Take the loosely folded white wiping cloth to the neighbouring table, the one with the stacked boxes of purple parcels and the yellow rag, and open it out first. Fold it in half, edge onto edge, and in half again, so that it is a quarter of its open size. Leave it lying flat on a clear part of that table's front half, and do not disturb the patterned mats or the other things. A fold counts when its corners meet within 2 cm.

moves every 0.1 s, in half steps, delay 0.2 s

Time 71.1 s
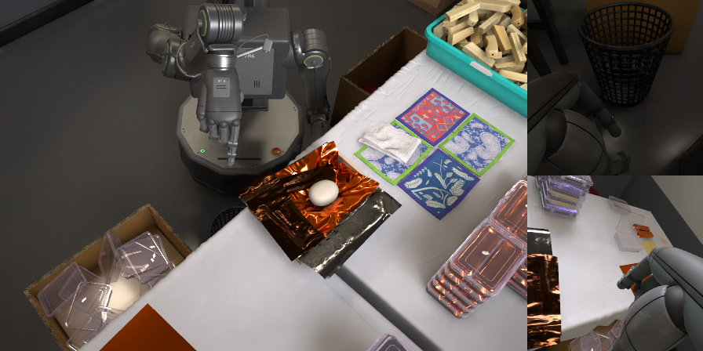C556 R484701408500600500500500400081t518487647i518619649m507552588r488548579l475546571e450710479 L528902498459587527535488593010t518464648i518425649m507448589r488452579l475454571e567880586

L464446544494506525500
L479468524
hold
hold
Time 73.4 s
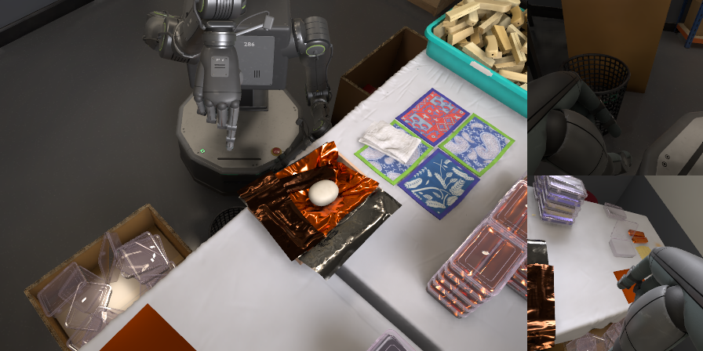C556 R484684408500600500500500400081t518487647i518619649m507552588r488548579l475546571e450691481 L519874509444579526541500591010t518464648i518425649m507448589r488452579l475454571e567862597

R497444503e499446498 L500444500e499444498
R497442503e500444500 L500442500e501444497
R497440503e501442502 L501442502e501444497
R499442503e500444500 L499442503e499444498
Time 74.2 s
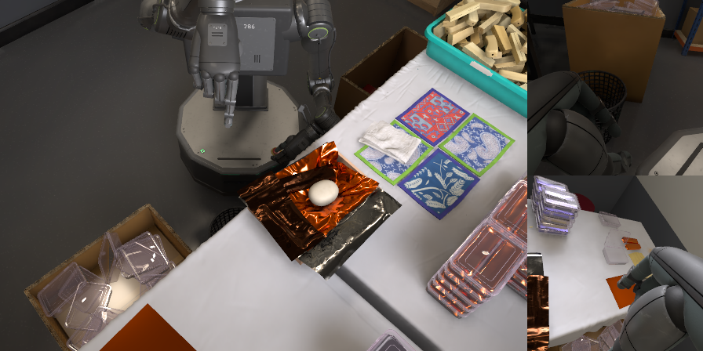C556 R484667408500600500500500400081t518487647i518619649m507552588r488548579l475546571e450675482 L519857510444579526541500591010t518464648i518425649m507448589r488452579l475454571e567846597

R497442503e499446498 L500442500e501444497
R497440503e500442500 L498440501e499444498
R497442503e499446498 L498442501e499444498
R497444503e499446498 L498444501e499444498
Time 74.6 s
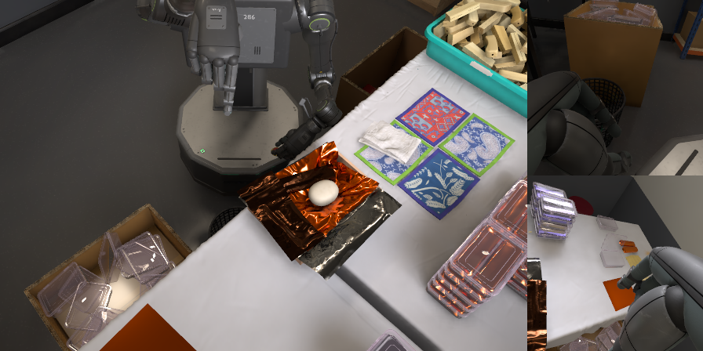C556 R484657408500600500500500400081t518487647i518619649m507552588r488548579l475546571e450663482 L519846509444579526541500591010t518464648i518425649m507448589r488452579l475454571e567834597

R497442503e501442502 L499442503e501444497
R497442503e501444502 L499444503e501444497
R499442503e500446500 L499444503e499444498
R497442505e499446498 L501442502e501444497
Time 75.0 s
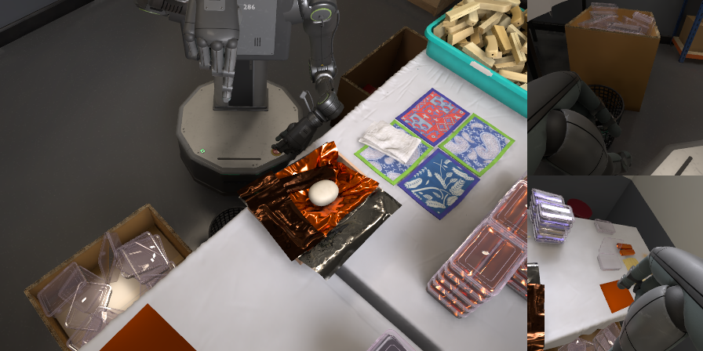C556 R484649408500600500500500400081t518487647i518619649m507552588r488548579l475546571e450656481 L519839509444579526541500591010t518464648i518425649m507448589r488452579l475454571e566827597

R497446503e501448496 L500444500e499444498
R497444503e500444500 L500442500e501444496
R497442503e501442502 L498442501e501446496
R497440503e501440504 L498442501e501446496
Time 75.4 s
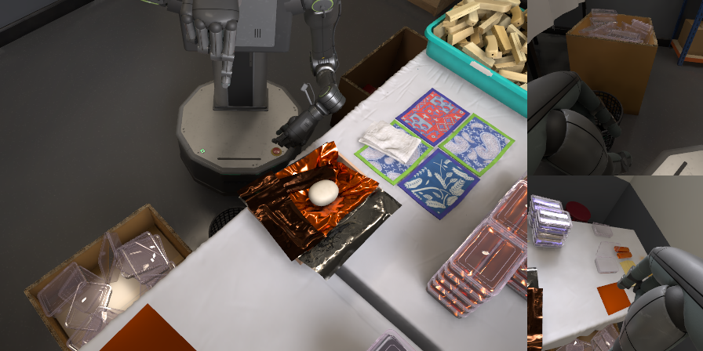C556 R484640408500600500500500400081t518487647i518619649m507552588r488548579l475546571e450647481 L519829510444579526541500591010t518464648i518425649m507448589r488452579l475454571e567818597

R497442503e501442502 L499442503e499446496
R497444503e500446500 L499444503e499446498
R497446503e499450498 L498446501e499446498
R497446503e499448498 L498446501e499446498
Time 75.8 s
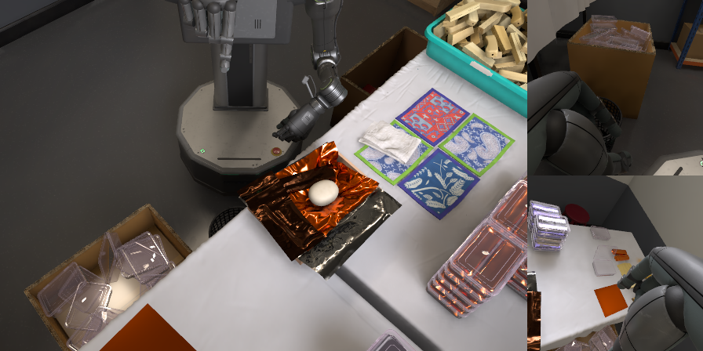C556 R484630408500600500500500400081t518487647i518619649m507552588r488548579l475546571e450636482 L519819509444579526541500591010t518464648i518425649m507448589r488452579l475454571e567807597

R497444503e501448497 L498446501e501446497
R497444505e500446500 L499444503e501444497
R497442505e501444502 L499442503e501446497
R497444505e500446500 L499444503e501446497
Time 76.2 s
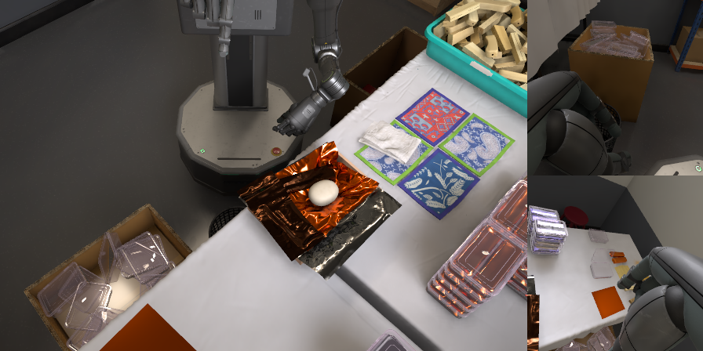C556 R484621408500600500500500400081t518487647i518619649m507552588r488548579l475546571e450628481 L519811509444579526541500591010t518464648i518425649m507448589r488452579l475454571e566798597

R497446503e499448498 L500446500e501446496
R497452503e499458490 L500452500e497446499
R497460503e497470484 L498458501e496448501
R497468503e497476486 L499466503e496458501
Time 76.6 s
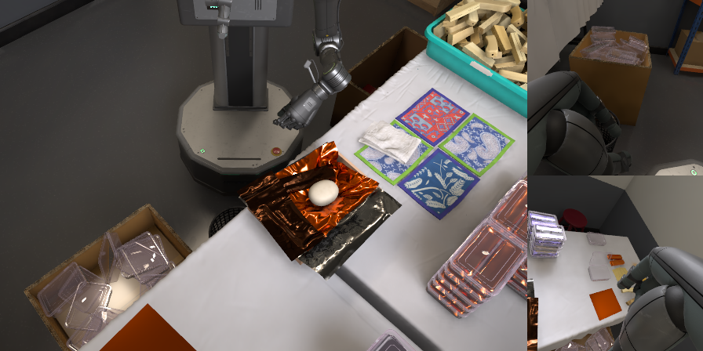C556 R484613408500600500500500400081t518487647i518619649m507552588r488548579l475546571e450621481 L519803509444579526541500591010t518464648i518425649m507448589r488452579l475454571e566791597

R497478503e499482492 L499476503e497472499
R497484503e500486500 L499484503e499486498
hold
hold
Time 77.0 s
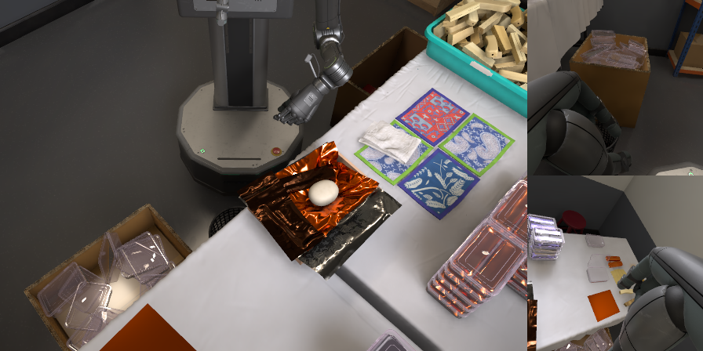C556 R484608408500600500500500400081t518487647i518619649m507552588r488548579l475546571e450617479 L519797509444579526541500591010t518464648i518425649m507448589r488452579l475454571e566784598

hold
L498498501
hold
hold
hold
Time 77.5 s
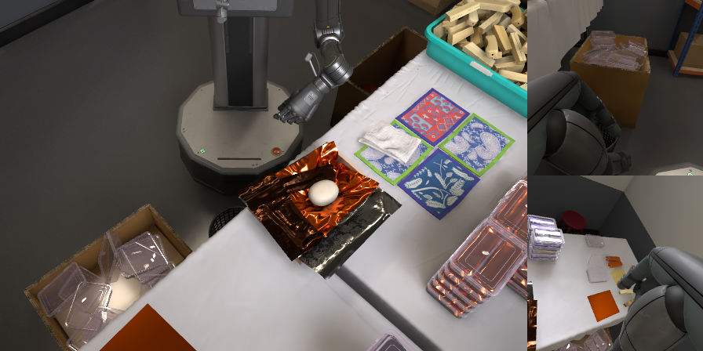C556 R484607408500600500500500400081t518487647i518619649m507552588r488548579l475546571e450616479 L519796509444579526541500591010t518464648i518425649m507448589r488452579l475454571e566783598

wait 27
R497504499499500498500t500503501i500501500 L501496502
R501528470496500493500t500507501i500498500 L508488506504500505500
R502558438493498485500t500510501i500494500 L518478511510498511500
R502584413490498478500t500511500i500491499 L526470514514498516500
R503598402489498474500t500510500i500491500 L530464515517496518500
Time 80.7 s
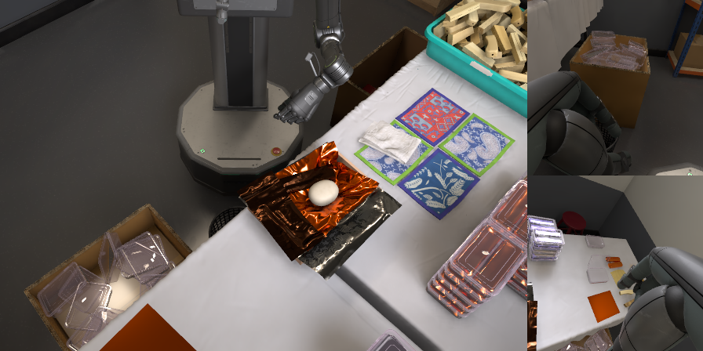C556 R484607407501600499500499400077t518490648i518618650m507552588r488548579l475546571e449617478 L519796510443578526541500591010t518464648i518425649m507448589r488452579l475454571e567783598

R502602404490498472500t500510500i500491500 L532460519519496519500
R501604409490498472500t500511500i500490500 L535458522523496518500
R498606414490498470500t500511500i500489500 L537456523525496517500
R498612418489500468500t500511500i500490500 L544454523529496516500
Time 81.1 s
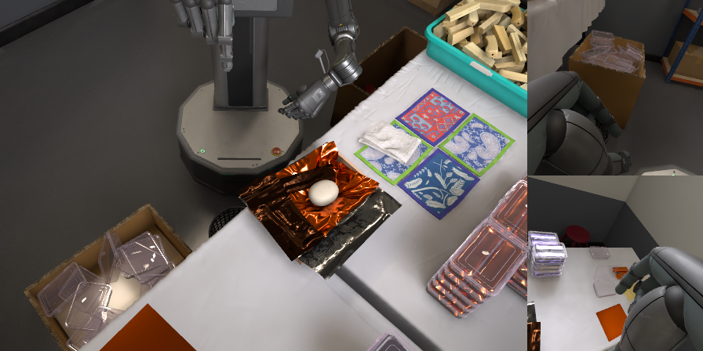C556 R486624389515599494500494400056t518505648i518605650m507552588r488548579l475546571e443637466 L524790513435569532540495592010t518464648i518425649m507448589r488452579l475454571e586778598

R495618422490500465500t500510500i500490500 L548452522530496513500
R493622429490500463500t500510500i500489500 L552452523534496512500
R491626436491502461500t500509500i500489500 L558450523534494507500
R487630443490502459500t500510500i500489500 L562448521537494504500
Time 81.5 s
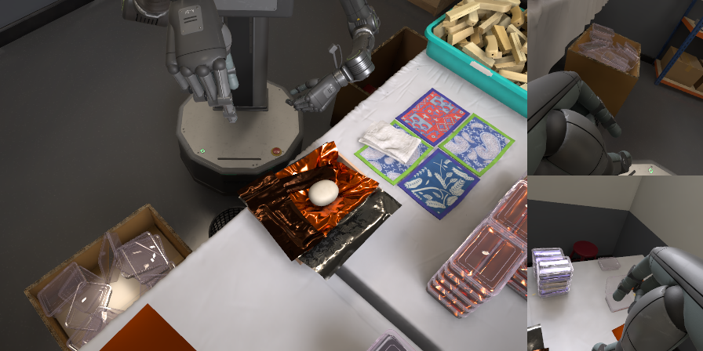C556 R487642375532594489499489401036t518518648i518592649m507552588r488548579l475546571e437658459 L531782516429558540539484591010t518464648i518425649m507448589r488452579l475454571e605768597

R484632453492504456500t500509500i500495500 L564444521539494502500
R479632463492504456500t500503500i499496500 L562442521539496497500
R475630475493504454500 L560440520536498494500
R472626486493504454500t500505498i500492498m500500499r500500499l500500499 L556438517534498488500
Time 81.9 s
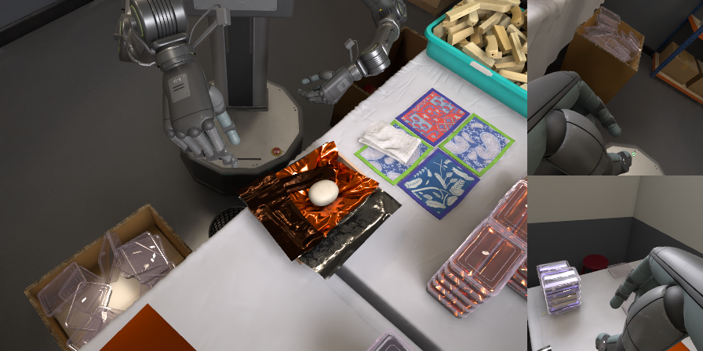C556 R487660366550586485496485401020t518529648i519581650m507552588r488548579l475546571e431677456 L540774520426548547536469588010t518464648i518425649m507448589r488452579l475454571e621756595

R468622498493506454500t500502500i500499500m500500501r500501500l500501500 L554442511528498484500
R465616508493506454500i500501500m500500501r500501500l500501500 L554446503524500477500
R460612518495508453500m500500501r500500501l500500501 L559456487513500470500
R456608527494508451500 L564464470504500463500
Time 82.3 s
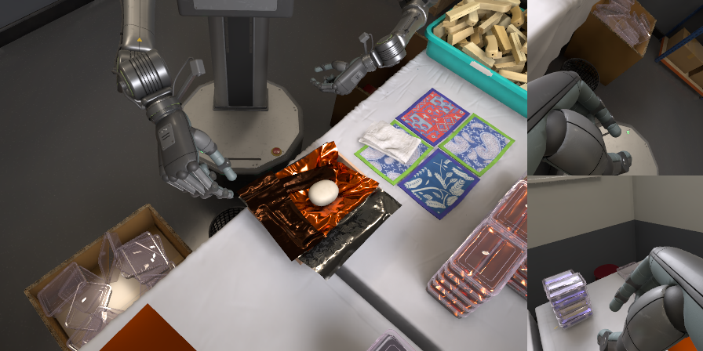C556 R484681362569570480489483402014t518533647i518577649m507552588r488548578l475546571e423704459 L549764523428542555533451581010t518465648i518425649m507448589r488452579l475454571e639735589

R453600537495508453500 L569474454495498460500
R451590544495508455500 L569484443488498458500
R450580551496508457500 L567490437480498458500
R449572555497508459500 L566496433475498458500
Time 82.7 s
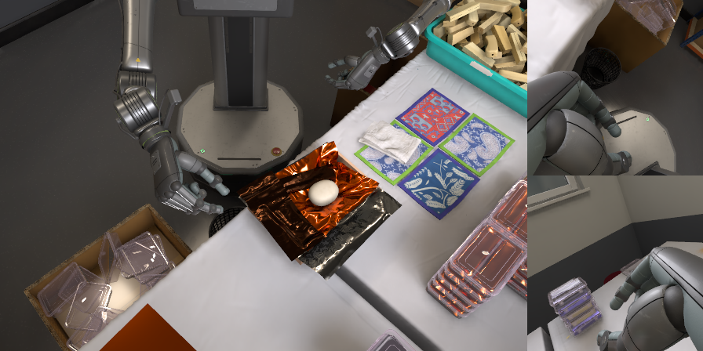C556 R478698365583549475480484403017t518531648i518580649m507552589r488548579l474546571e416730468 L560759519436552557522442578010t518464648i518425649m507448589r488452579l475454571e650713579

R448566558497508461500 L563496430471498459500
R448562560496508463500 L562498428469498460500
R448556564496508463500 L562496426466498461500
R448552566496508463500 L561494425464498463500
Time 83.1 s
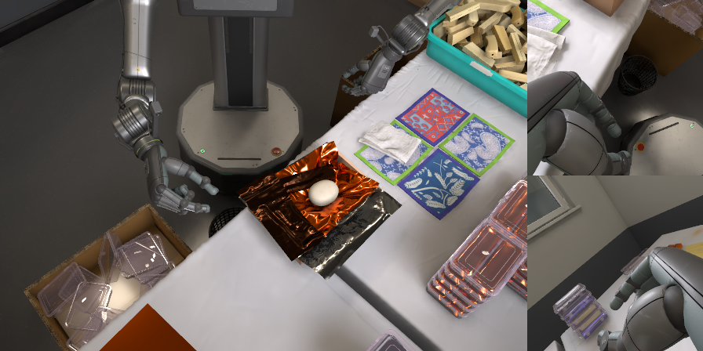C556 R470709373591528469472487405017t518531648i518580649m507552589r488548579l474546571e411749482 L572759508450572549508448585010t518464648i518425649m507448589r488452579l475454571e654701572

R448546570496508463500 L556488422463498464500
R446542571497508465500 L553480421461498467500
R445536574495508468500 L550472418461498467500
R445532575495508468500 L550466418459498467500
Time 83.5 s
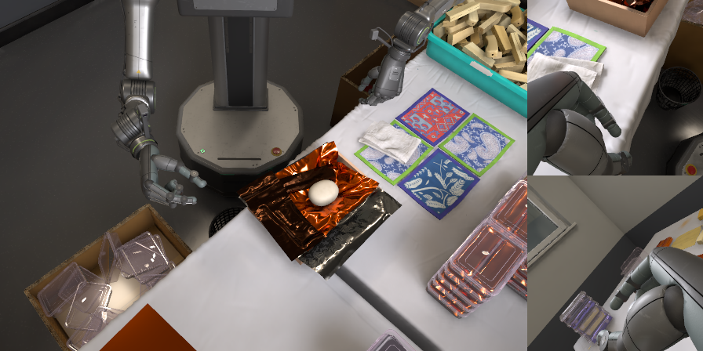C556 R461718384593507464464493407017t518531648i518580649m507552589r488548579l474546571e406766500 L584759493468590531497466594010t518464648i518425649m507448589r488452579l475454571e654697568

R444530578495508468500 L548462418459498467500
R447528575496506470500 L544460424460498469500
R462518555497504478500 L530470445471498478500
L515482470
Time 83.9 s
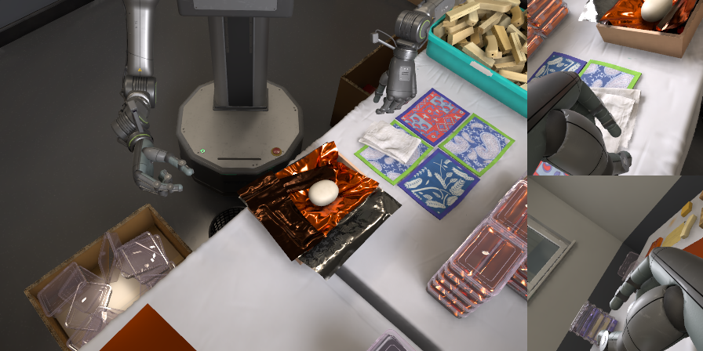C556 R453723394591492460459497409017t518531648i518580649m507552589r488548579l474546571e404774512 L592755480483598513492485599010t518464648i518425649m507448589r488452579l475454571e655696566

hold
hold
hold
hold
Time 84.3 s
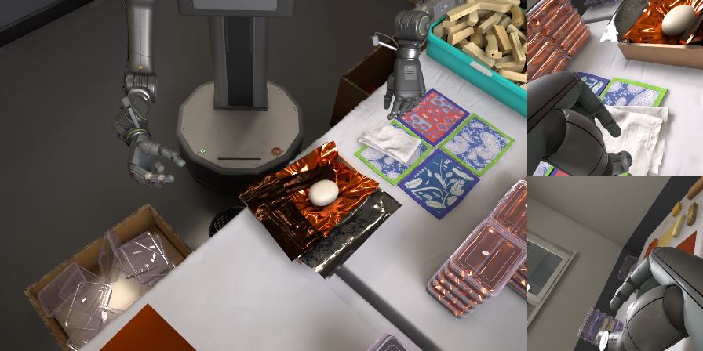C556 R448725401589483458457500409017t518531648i518580649m507552589r488548579l474546571e403778520 L597751472492600502490498600010t518465648i518425649m507448589r488452579l475454571e654698564

hold
R497498503
L497498505
R495496504
L497498505
hold
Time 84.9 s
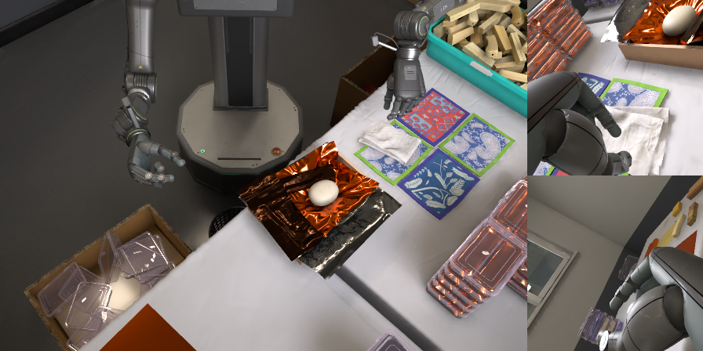C556 R448725401589482458458500409017t518531648i518580649m507552589r488548579l474546571e402778520 L596751472493600501490498600010t518465648i518425649m507448589r488452579l475454571e654698564

hold
hold
L503518503498500501500
L506536506
L509550508496500501500
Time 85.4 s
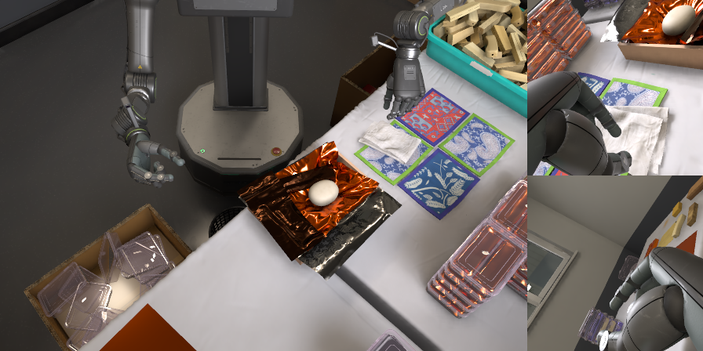C556 R448724401589482458458500409017t518531648i518580649m507552589r488548579l474546571e402778520 L596751472493600501490498600010t518465648i518425649m507448589r488452579l475454571e654698564

L511552507496500501500
L510548505496500506500
L508544506496498508500
L506540504498498511500
